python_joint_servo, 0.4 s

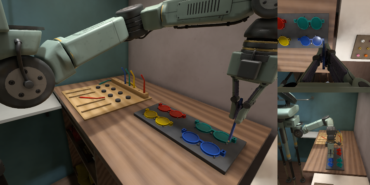R joints -8 112 85 94 69 94 -85, 609 -344 958, 1 1 -100, -5 -100 -1, 4. Torso joints 619. Base. Camera 207 -403 1135, 64 67 -37, 73 -68 3
arm.servo_j([-0.137, 1.948, 1.487, 1.646, 1.196, 1.632, -1.488])
arm.gripper.move(0.004)
torso.move(0.619)
base.move(0.000, 0.000, 0.000)

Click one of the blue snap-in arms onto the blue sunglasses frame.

arm.servo_j([-0.129, 1.925, 1.512, 1.662, 1.221, 1.600, -1.501])
arm.gripper.move(0.000)
